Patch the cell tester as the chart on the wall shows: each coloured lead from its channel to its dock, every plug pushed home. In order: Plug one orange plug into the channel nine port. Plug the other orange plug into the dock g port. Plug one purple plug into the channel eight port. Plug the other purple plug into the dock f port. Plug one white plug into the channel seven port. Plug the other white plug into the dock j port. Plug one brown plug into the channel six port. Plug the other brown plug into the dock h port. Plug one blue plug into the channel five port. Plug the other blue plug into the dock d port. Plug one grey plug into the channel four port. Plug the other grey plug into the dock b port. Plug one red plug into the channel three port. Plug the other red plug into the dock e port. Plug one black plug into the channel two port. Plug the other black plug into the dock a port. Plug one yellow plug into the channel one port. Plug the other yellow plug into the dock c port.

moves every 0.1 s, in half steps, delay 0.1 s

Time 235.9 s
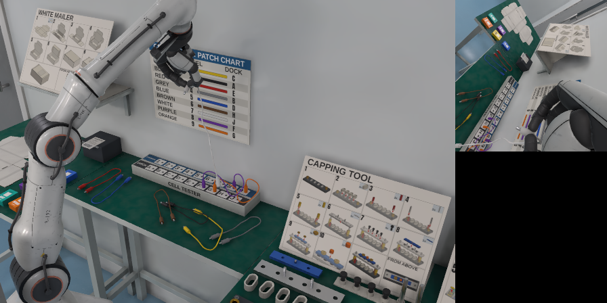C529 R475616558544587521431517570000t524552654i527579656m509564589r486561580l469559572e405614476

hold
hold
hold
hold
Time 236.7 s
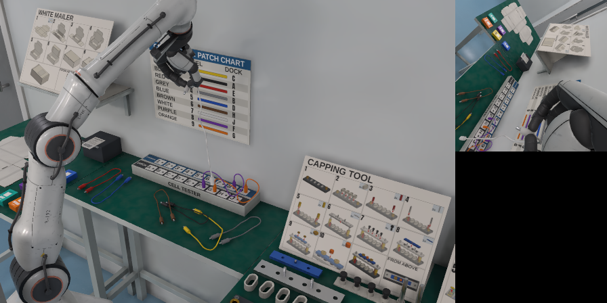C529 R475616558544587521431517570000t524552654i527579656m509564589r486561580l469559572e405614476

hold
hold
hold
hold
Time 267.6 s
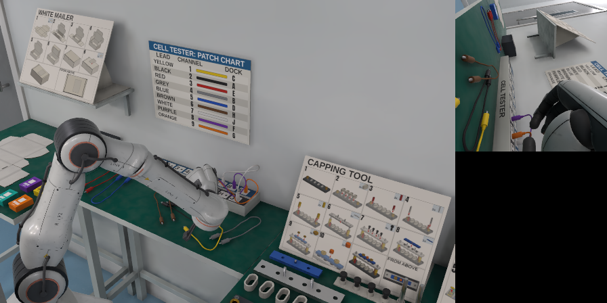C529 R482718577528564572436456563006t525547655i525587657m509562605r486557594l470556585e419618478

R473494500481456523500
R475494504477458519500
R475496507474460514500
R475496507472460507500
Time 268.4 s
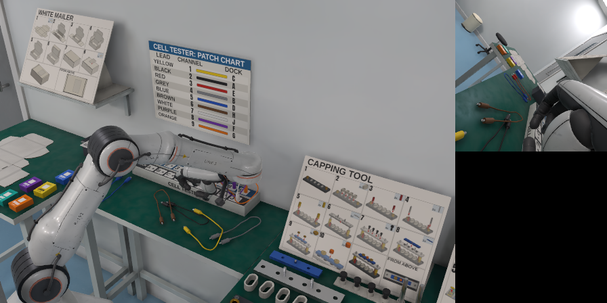C529 R469718577479589540414464536006t525547655i525587657m509562605r486557594l470556585e433630491

R465500520457466488500
R463502520457468482500
R460506523457468479500
R458510521458472478500
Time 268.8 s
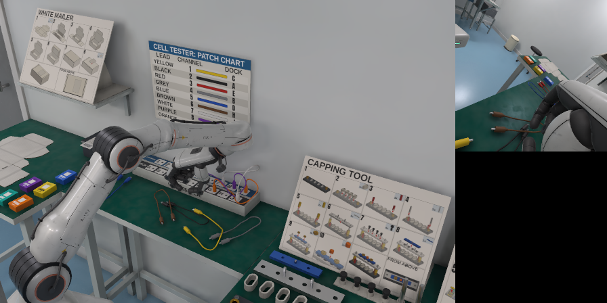C529 R462719579485599504403484520006t525547655i525587657m509562605r486557594l470556585e432636503

R457516520462476479500
R460522514474482487500
R465526508484490496500
R477518504492496500500
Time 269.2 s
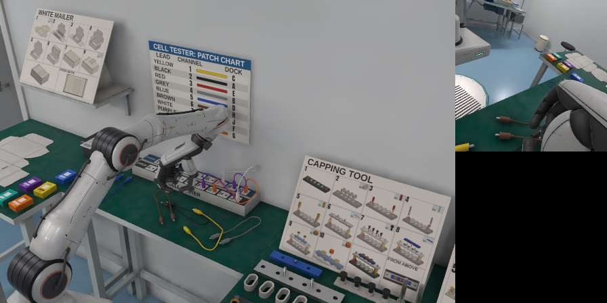C529 R454723581499597478400500506006t525547655i525587657m509562605r486557594l470556585e428642516

hold
hold
hold
R499518477503508500500t500497500i500502500
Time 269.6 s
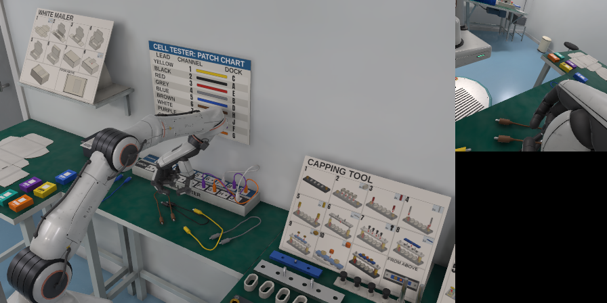C529 R452725582499597475400500505006t525547655i525587657m509562605r486557594l470556585e427644518

R498538458503516500500
R500544456503518500500i500502500
R502542469501516501500
R501538482501514501500
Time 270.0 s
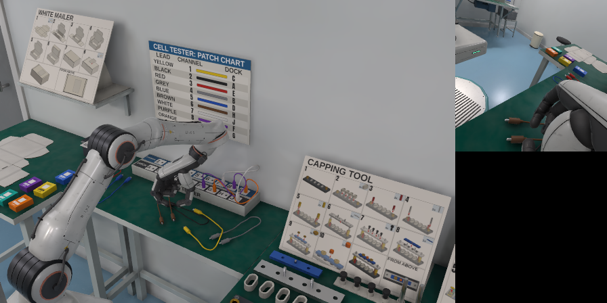C529 R452733574496597476401500516010t525544655i525589657m509562605r486557594l470556585e427639513

R501536487501510499500
R498532493501506499500
R497528494
R499514499
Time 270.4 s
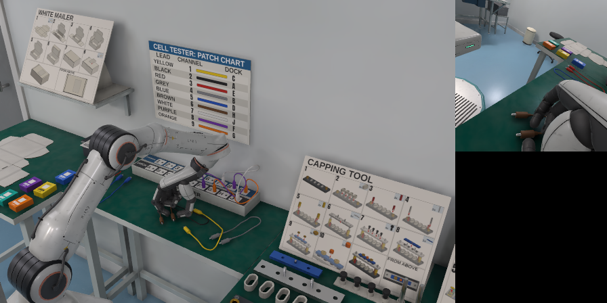C529 R452741572494597477403500522011t525544655i525590657m509562605r486557594l470556585e428639512

hold
hold
Rt500503500i500497500
R499498499t499506500i500495500
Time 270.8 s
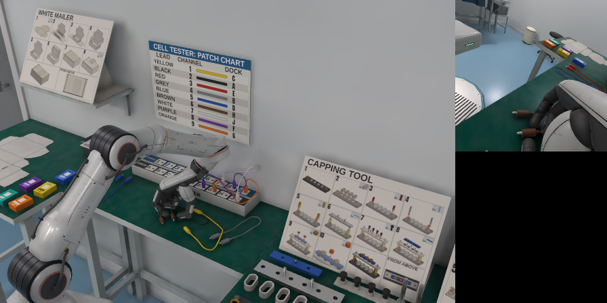C529 R452742572495597477402500522010t525544654i525589656m509562605r486557594l470556585e428639512

Ri500495500
Rt500503500i501495500
Rt500502500i500495500
Ri500495500
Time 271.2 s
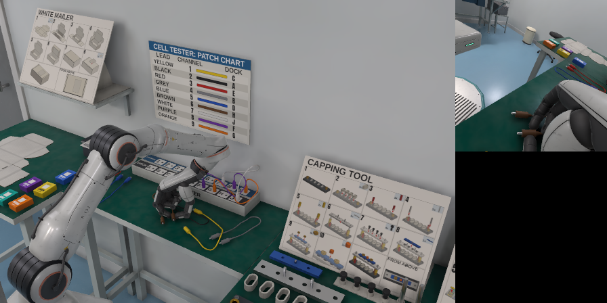C529 R452742572495597477402500522002t524550654i526584657m509562605r486557594l470556585e428639512

Rt500500499i500498499
Rt501505498i501493497m500500497r500500497l500500497
Rt501510496i502490495m500499495r500500496l501500496
Rt501511496i502489495r500500496
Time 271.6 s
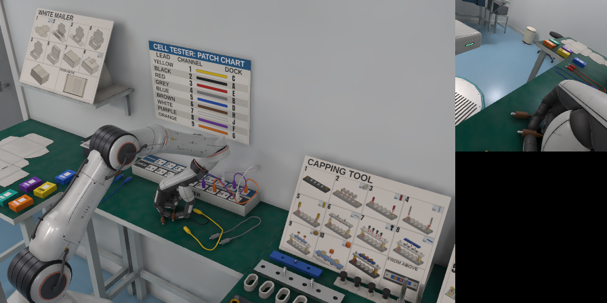C529 R452742572495597477402500522000t524551654i526580656m509562603r486557592l470556583e428639512

Rm500500495r500500496l501501496
Rt502511495m500500495r500500496
R500494497m500500496r500500496l501501497
R500488497i502490495m500500496r500501496l500501497
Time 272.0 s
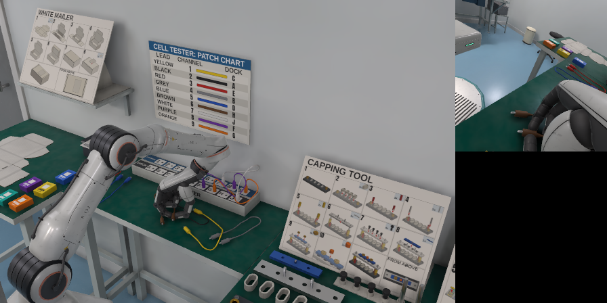C529 R452742572495597477402500522000t524552654i526580656m510561596r486557587l470557578e428639512

R499476499m500500496r499501496l500501497
R499468499m500500496r499501496l500501497
R499464499m500501497l500501497
R499466499r500502498
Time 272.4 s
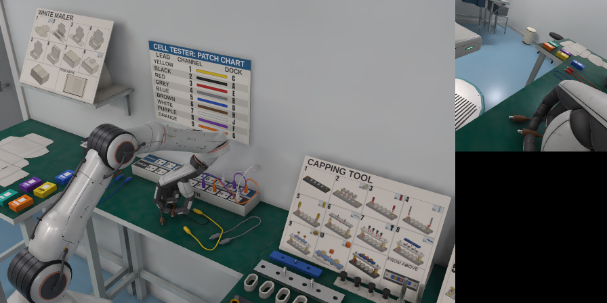C529 R452737572495597477402500522000t525552654i526580656m510561591r486558582l470558574e427637511

R499478499m500502498r500502498l500501498
hold
Rr499502499
hold
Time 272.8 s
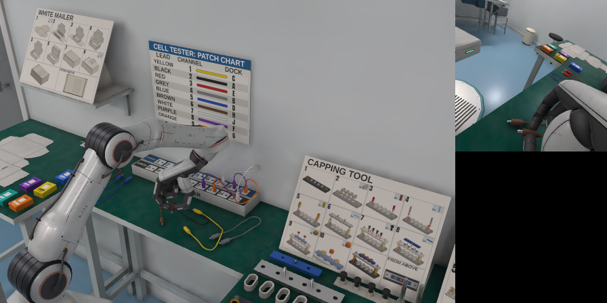C529 R452733572495597477402500522000t525552654i526580656m510564589r486560580l469560572e426636510

R500494497501500501500
R501472496511504502500
R501450493523510505500
R502442489536518509500
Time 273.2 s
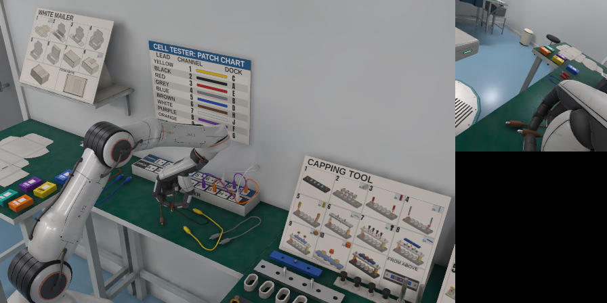C529 R452730572493598483403497524000t525552654i526580656m510564589r485561580l469560572e426635508

R505448488547526514500
R507454490554530515500
R508460494554532512500
R510470501551534509500
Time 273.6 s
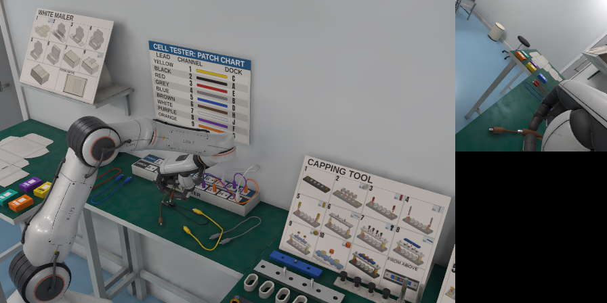C529 R453719573484597521410477538000t525552654i526580656m510564589r485561580l469560572e422624493

R512478508551536507500
R510484515548538501500
R511488518544540494500
R511488521541542489500
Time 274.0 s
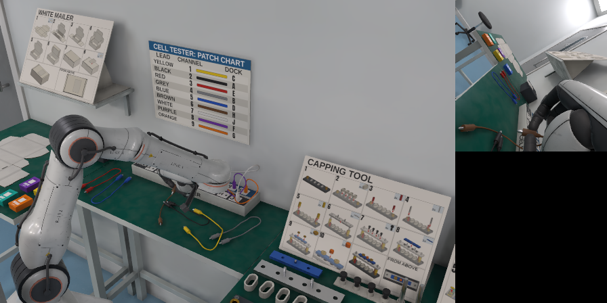C529 R456713578493581558424458550000t525552654i526579656m510564589r485561580l469560572e416618481

R509488525538542483500
R508488529530542476500
R508490532524542471500
R508488535517540467500
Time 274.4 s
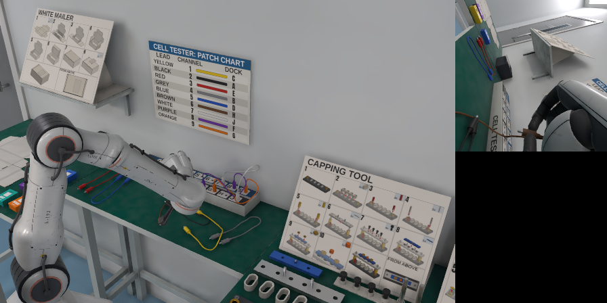C529 R460710585525562574435454561000t525552654i526579656m510564589r485561580l469560572e406614476

R508488535513536466500
R509484538506532464500
R510484539500530465500
R513482542494528468500
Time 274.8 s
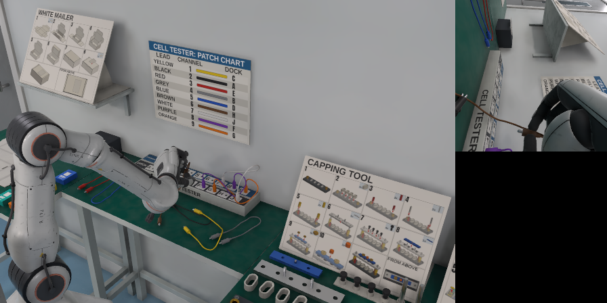C529 R465706593558546567443465574000t525552654i526579656m510564589r485561580l469560572e398612474

R516484545492526471500
R517482549488522475500
R522486550485522478500
R535492554482522484500
